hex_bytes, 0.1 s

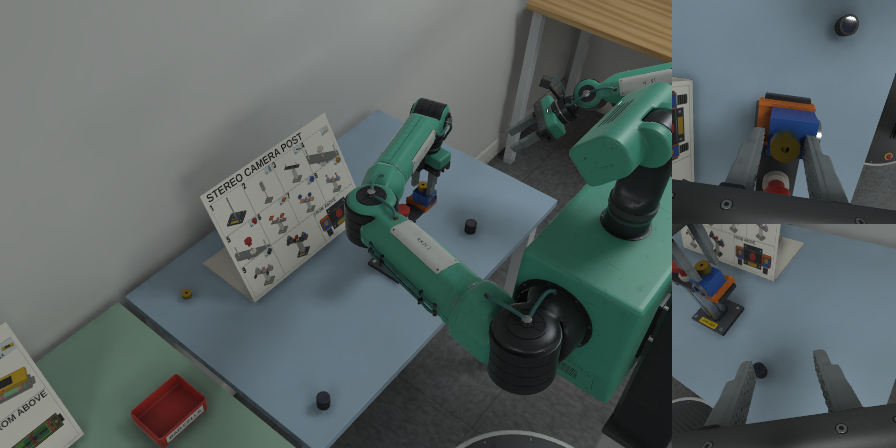R 441 1186 1457, -74 67 4, 6 0 100, 54. L 207 1239 1346, 0 100 0, 73 0 -68, 36. Base. Camera 1444, 0 71 70, 100 0 0

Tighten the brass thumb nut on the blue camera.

8008008008008008008317FD80180180E7EB587ACC800800800
